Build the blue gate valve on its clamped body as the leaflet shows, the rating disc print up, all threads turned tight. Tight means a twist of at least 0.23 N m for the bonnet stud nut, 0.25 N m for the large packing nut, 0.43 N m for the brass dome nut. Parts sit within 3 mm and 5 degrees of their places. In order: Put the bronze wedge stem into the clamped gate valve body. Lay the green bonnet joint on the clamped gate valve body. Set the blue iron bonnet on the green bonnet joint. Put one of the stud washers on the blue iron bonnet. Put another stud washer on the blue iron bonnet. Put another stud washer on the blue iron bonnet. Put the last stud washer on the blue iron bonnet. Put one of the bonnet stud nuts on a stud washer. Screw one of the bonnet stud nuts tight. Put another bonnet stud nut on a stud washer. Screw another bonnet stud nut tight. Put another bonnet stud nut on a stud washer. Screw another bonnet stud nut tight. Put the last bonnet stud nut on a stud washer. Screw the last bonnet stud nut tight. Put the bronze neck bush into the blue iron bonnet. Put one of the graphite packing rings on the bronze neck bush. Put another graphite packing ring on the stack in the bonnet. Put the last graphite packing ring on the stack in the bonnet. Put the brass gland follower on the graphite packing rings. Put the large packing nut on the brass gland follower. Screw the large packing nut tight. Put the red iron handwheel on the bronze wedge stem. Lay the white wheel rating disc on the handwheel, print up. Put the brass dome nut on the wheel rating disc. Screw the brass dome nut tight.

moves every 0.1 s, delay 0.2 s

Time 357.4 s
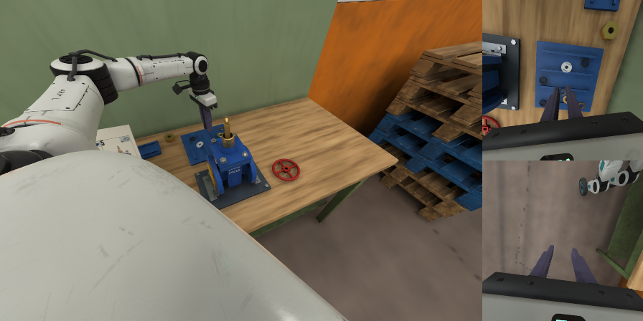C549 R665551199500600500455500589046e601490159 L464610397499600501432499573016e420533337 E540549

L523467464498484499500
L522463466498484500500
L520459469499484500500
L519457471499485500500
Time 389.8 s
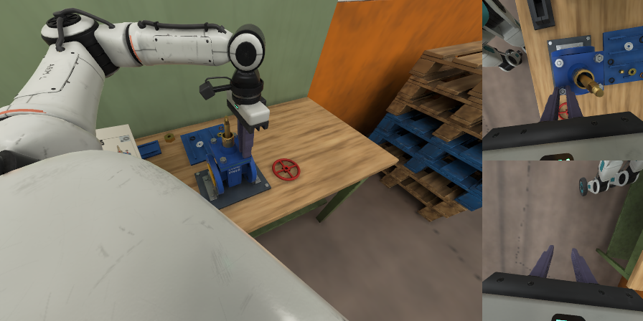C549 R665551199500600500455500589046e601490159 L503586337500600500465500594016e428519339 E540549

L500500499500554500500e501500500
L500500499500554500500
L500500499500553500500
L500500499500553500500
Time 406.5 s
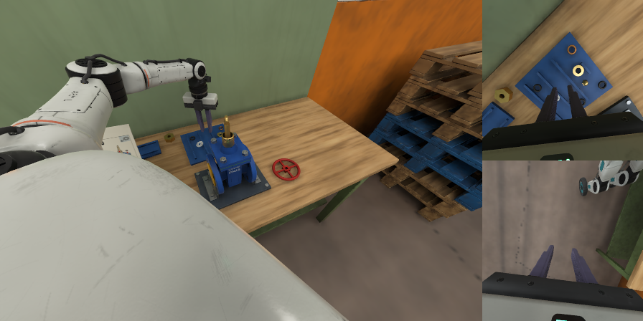C549 R665551199500600500455500589046e601489159 L459617404500600500599500488026e424536339 E540549

B524500485
L502502501500500501500 B534499479
L502502501 B533499479
B522500487
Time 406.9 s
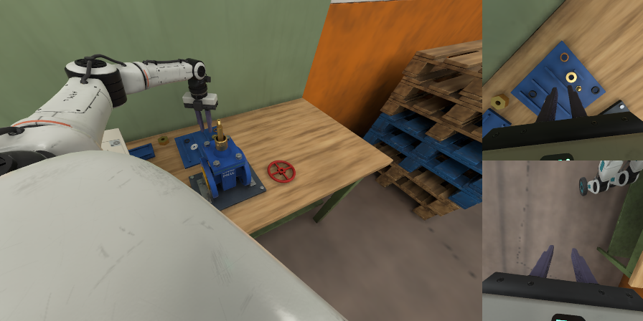C549 R665550199501600500455500589046e601490158 L459617404500600500599500488026e422536337 E540549

hold
hold
hold
hold
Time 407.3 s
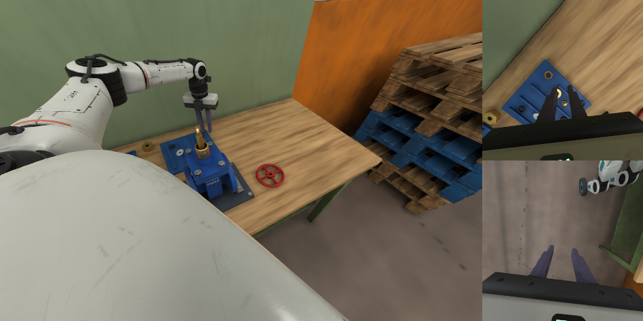C549 R665551199500600500455500589046e601489159 L459618404499600500599501488026e424535339 E540549

hold
hold
hold
L498499503501497500503
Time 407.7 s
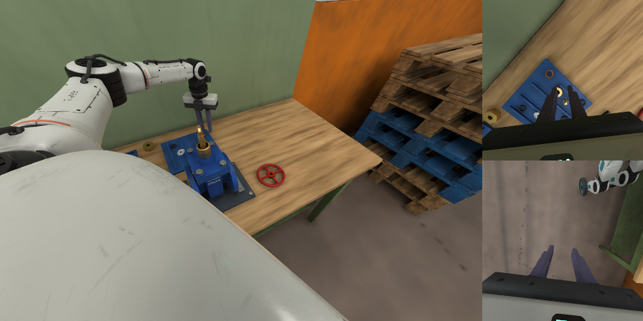C549 R665551199500600500455500589046e601489159 L459618404499600500599501488026e424535339 E540549

L495498507502494500508
L492496511504491500500
L490495513505488500504
L489495516506486500500
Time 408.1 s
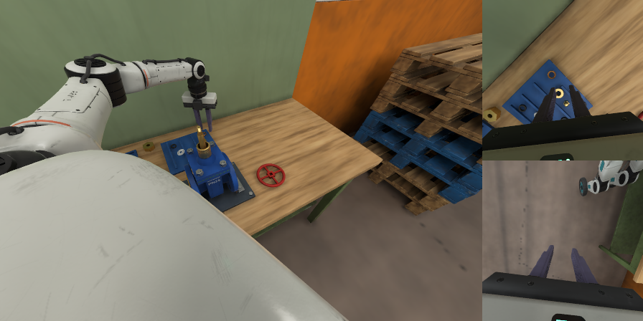C549 R665551199500600500455500589046e601489159 L457617406499600502600501494034e424535339 E540549

L489498517506485500500
L489507515505487500500
L491517512504489500500
L494522507
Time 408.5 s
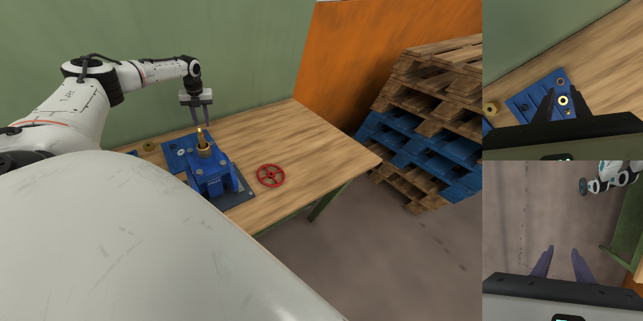C549 R665551199500600500455500589046e601489159 L452616412498599510599501516038e422535339 E540549

L498520502501498501500
L500511500
L500504500
hold
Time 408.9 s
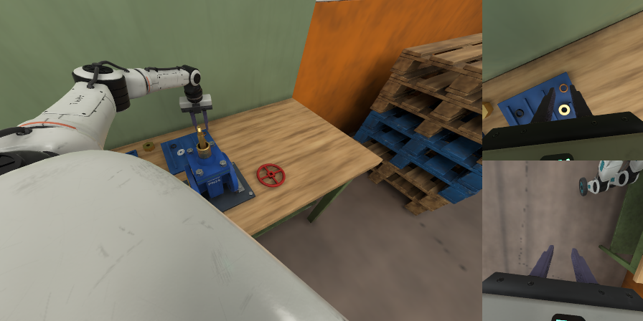C549 R665551199500600500455500589046e601489159 L450624415496599513597501523038e424538339 E540549

hold
hold
L501507500500500499500
L503515499
L502517500
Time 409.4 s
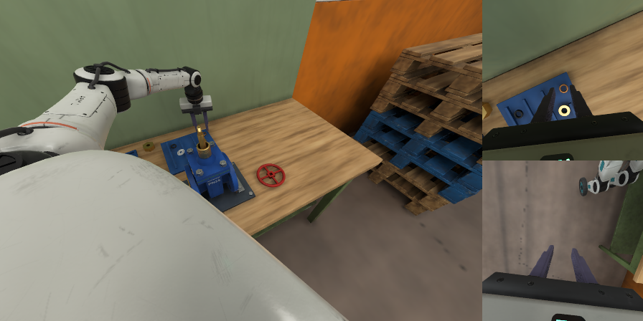C549 R665551199500600500455500589046e601489159 L450625415496599513597501523038e425539339 E540549

L501513501
L499507501
L500503501
hold
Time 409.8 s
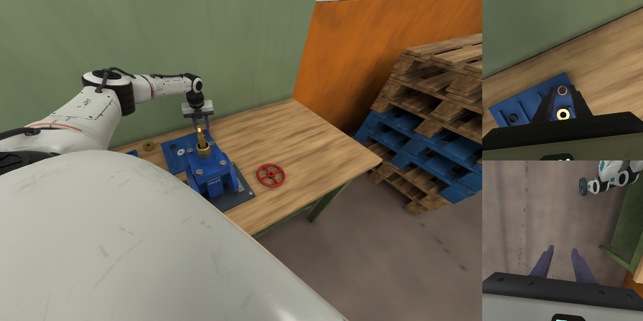C549 R665551199500600500455500589046e601489159 L451631415497599513597500523038e427542340 E540549

hold
L500500500500500500484
hold
hold
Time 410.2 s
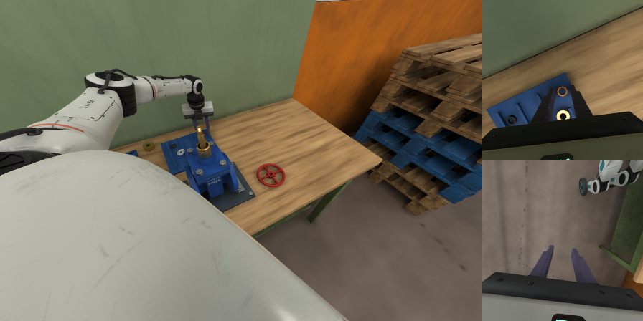C549 R665551199500600500455500589046e601489159 L451631415497599513597500523038e427542340 E540549

hold
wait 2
L500493499
L500485499
L501474495e488485497
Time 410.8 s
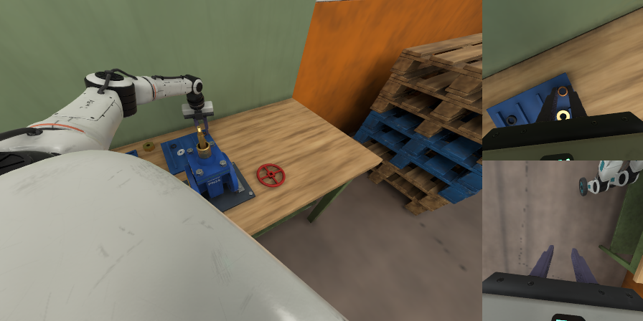C549 R665551199500600500455500589046e601489159 L451631415497599513597500523026e427542340 E540549

L503466489
L506460479
L508458470
L509458465
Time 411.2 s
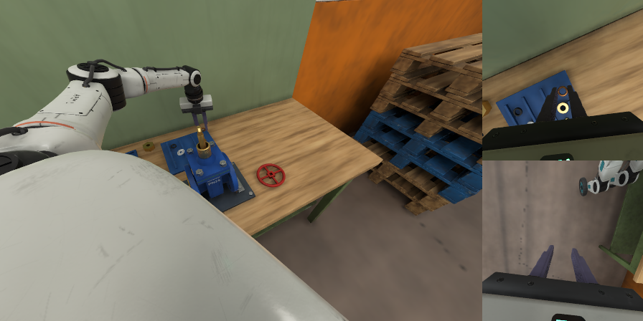C549 R665551199500600500455500589046e601489159 L452621413497599513597500523026e422537338 E540549

L509460463
L510461462
L510461462
L510461462
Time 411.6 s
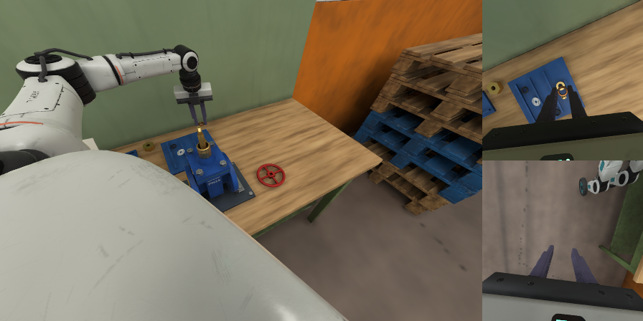C549 R665551199500600500455500589046e601489159 L456603399497599514597500523026e409532332 E540549

L511461462
L511461462
L511460462
L510460462
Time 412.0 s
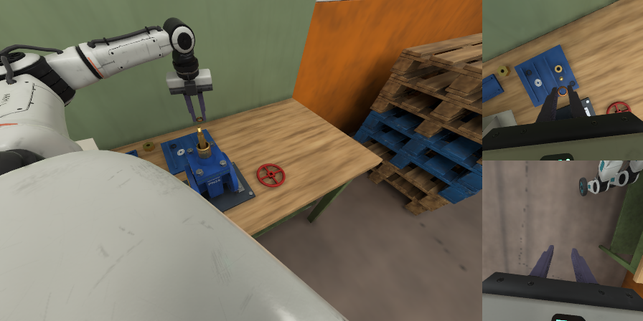C549 R665551199500600500455500589046e601489159 L460586382497599514597500523026e403530327 E540549

L510461462
L511461462e506488503
L511462463e507486504
L509466468e507483503
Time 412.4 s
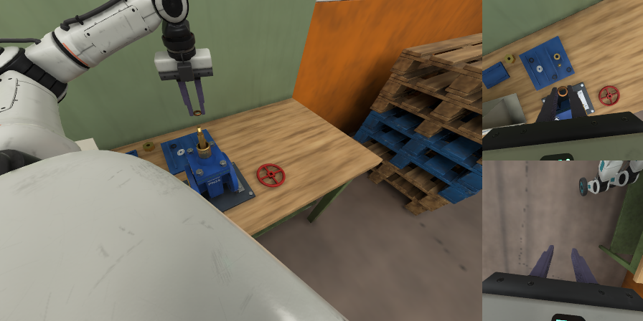C549 R665551199500600500455500589046e601489159 L464571368497599514597500523026e403528327 E540549

L508472473e505480501
L508474476e503476498
L508470472e504470495
L509465466e505464492
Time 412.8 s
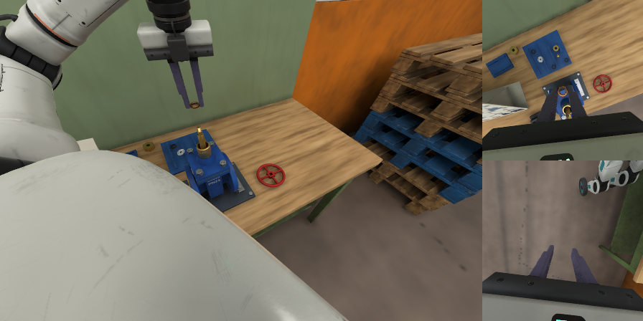C549 R665551199500600500455500589046e601489159 L469554352497599514597500523026e405521327 E540549

L510469462e506467492
L510479462
L507497475
L504513491
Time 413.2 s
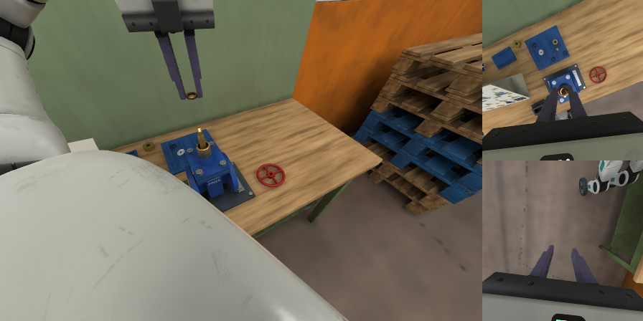C549 R665551199500600500455500589046e601489159 L473541338497599514597500523026e407507325 E540549

L501515499
L500507500
hold
hold
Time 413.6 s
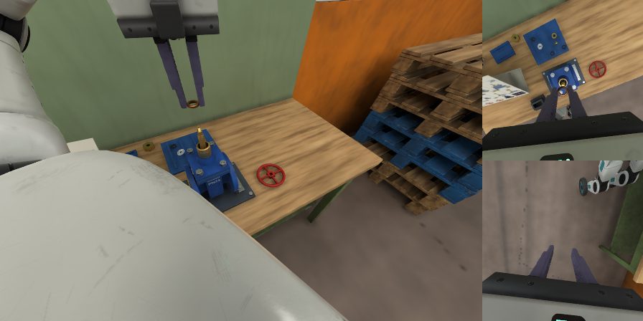C549 R665550199500600500455500589046e601489159 L475542332497599513597500523026e408506325 E540549

hold
hold
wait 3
L500507501
L499514502
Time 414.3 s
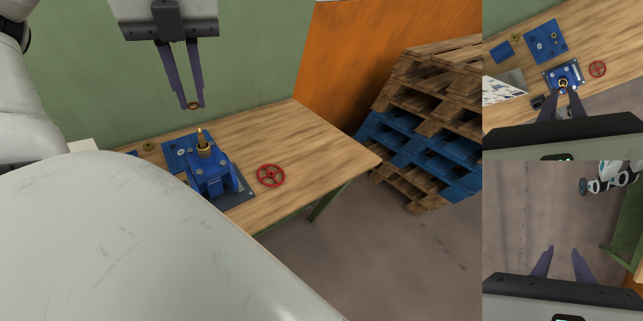C549 R665551199500600500455500589046e601489159 L475543332497599513597500523026e408506325 E540549

L499521502
L499525501
L500523501
L500519501
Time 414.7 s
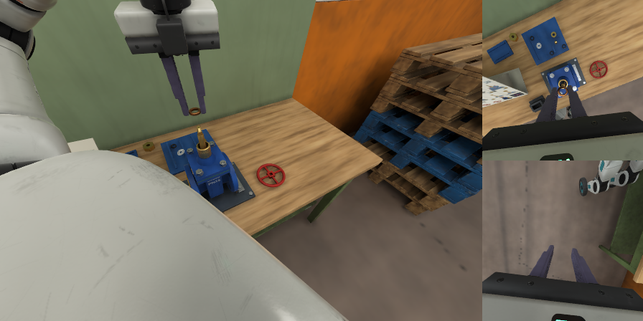C549 R665550199500600500455500589046e601489159 L474549332497599513597500523026e407509325 E540549

L500521500
L500525500
L500520500e495508499
L500514500e496503498
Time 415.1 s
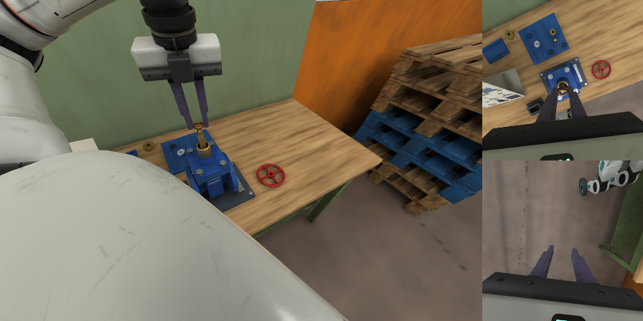C549 R665551199500600500455500589046e601489159 L474558333497599513597500523026e405514326 E540549

L500518500
L500526500
L500521500
L500509500
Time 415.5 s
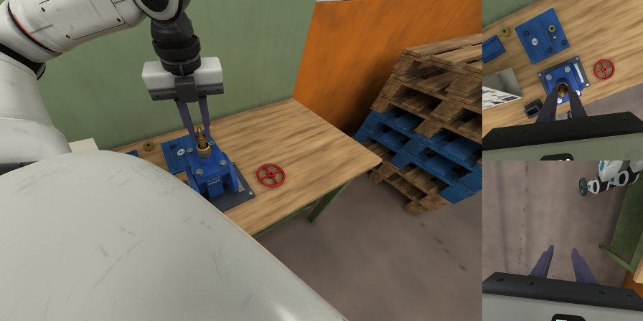C549 R665551199500600500455500589046e601490159 L474567333497599513597500523026e403517325 E540549

L500502500
hold
hold
hold
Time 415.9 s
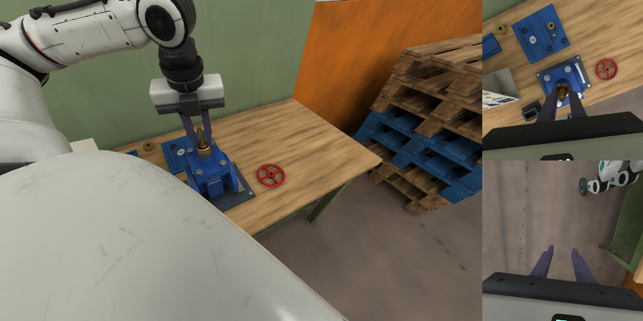C549 R665551199500600500455500589046e601489159 L474573333497599513597500523026e402520325 E540549

L500500500500500500512
hold
hold
hold
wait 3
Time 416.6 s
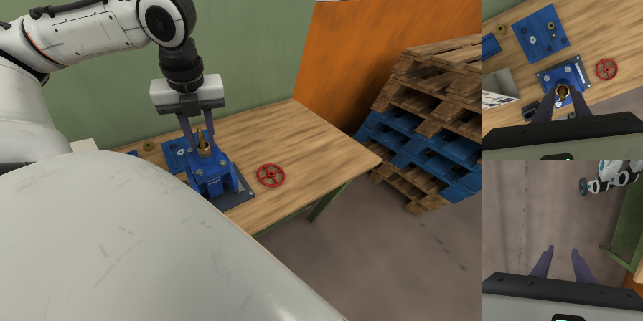C549 R665551199500600500455500589046e601489159 L474573333497599513597500523038e402520325 E540549

hold
L500490500
L500479500
L500466500
L500461502
L499472513
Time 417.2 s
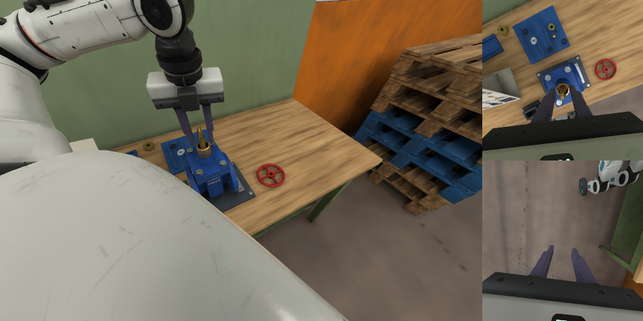C549 R665551199500600500455500589046e601489159 L474568333497599513597500523038e403518325 E540549

L498491525498500500500
L498514532497500499500
L498532534e494512499
L498538536499500500500
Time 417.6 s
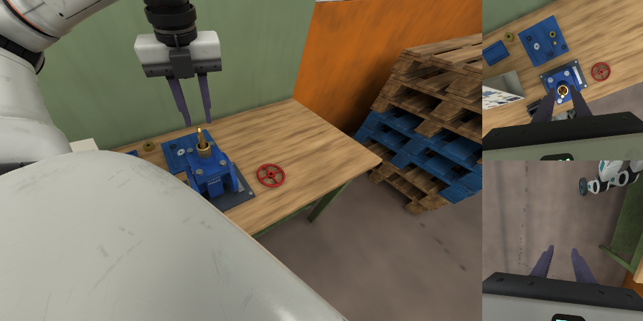C549 R665551199500600500455500589046e601489159 L474557338498599512597500523038e405515326 E540549

L498536538498500500500
L498537539498500499500
L497538539499500499500
L497539536499500499500
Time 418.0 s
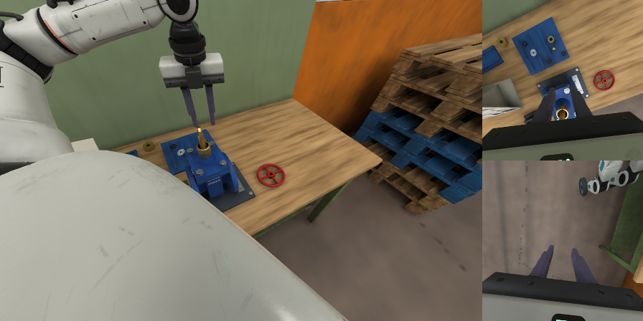C549 R665551199500600500455500589046e601490159 L473571353498600507597500523038e404519326 E540549

L498542532
L499545529499500499500
L499546528499500499500e512512510
L499546527499500499500e515510511
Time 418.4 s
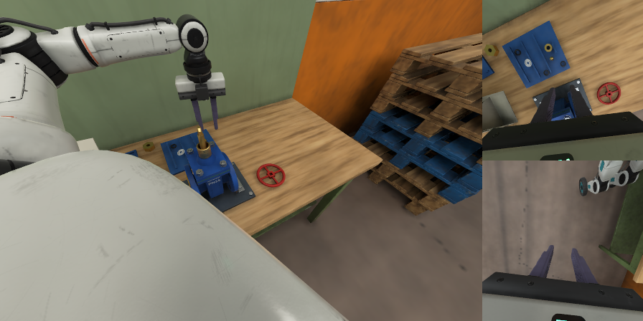C549 R665551199500600500455500589046e601490159 L472588369499600504597500523038e407521329 E540549

L499547525499500499500e517507511
L500546520
L499545515500500499500
L500536508
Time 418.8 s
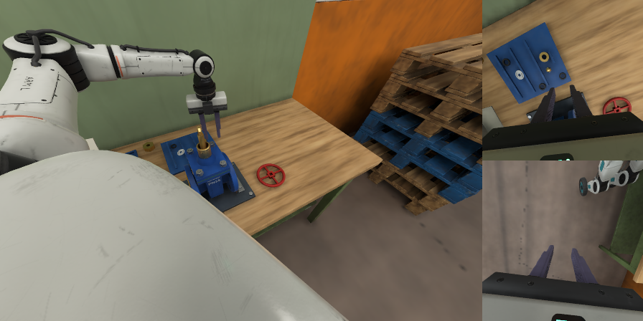C549 R665551199500600500455500589046e601489159 L471608380500600500597500523038e414525334 E540549

L500526503
L501514500
hold
L500500500
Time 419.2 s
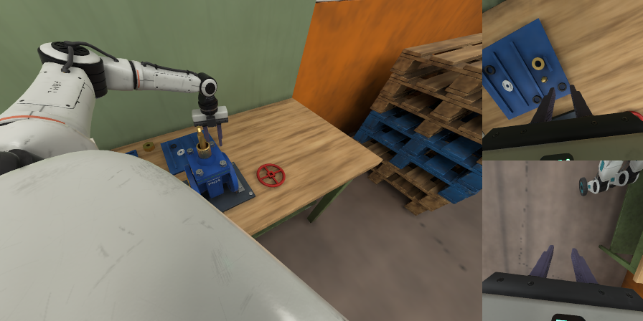C549 R665551199500600500455500589046e601490159 L471624384500600500597500523038e419529337 E540549

hold
hold
hold
L500508499500500501500
L499515498
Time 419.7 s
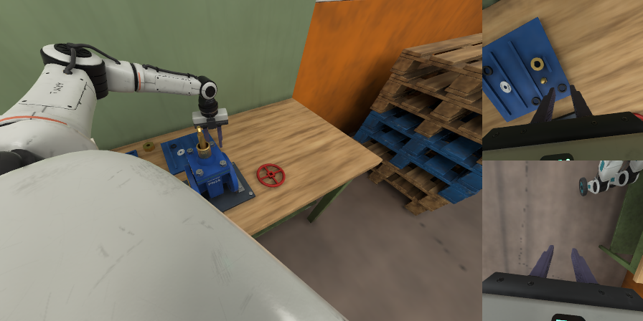C549 R665551199500600500455500589046e601490159 L471625384500600500597499523038e419529337 E540549

L499516498
L499513499
L500507500
L500503500
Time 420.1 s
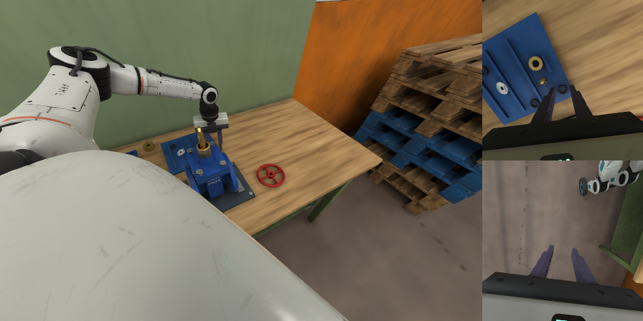C549 R665551199500600500455500589046e601489159 L470630384499600500597501523038e420531337 E540549

hold
L500500500499500500484
hold
hold
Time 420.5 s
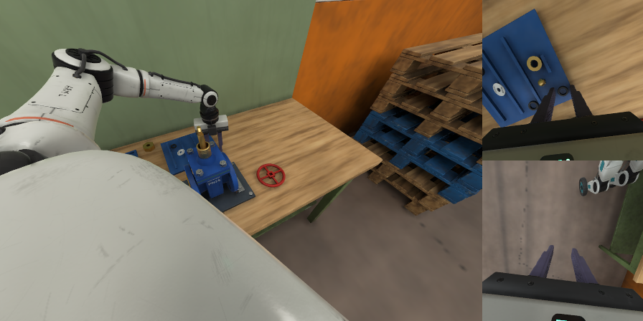C549 R665551199500600500455500589046e601490159 L470632384500600500597500523038e421531338 E540549

L500500500
hold
hold
hold
